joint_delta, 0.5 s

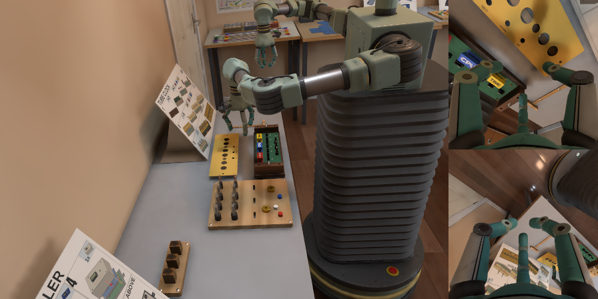R joints 95 75 -86 116 -126 121 80, 394 -405 200, 0 0 -100, -17 99 0, 25, tips 0 -20 146, 18 10 146, -18 10 147. L joints 80 7 -87 80 -137 111 24, 513 -28 79, 0 2 -100, 97 -23 -1, 77, tips 0 45 147, 40 -23 146, -42 -24 147. Torso joints 361. Base. Camera 441 1134 732, 11 -83 -54, -99 -6 -11

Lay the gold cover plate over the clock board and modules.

R500500500500500500500501i500500501m501499500 L498524506469504488495482t500490490i493504492m509505493 B500500500
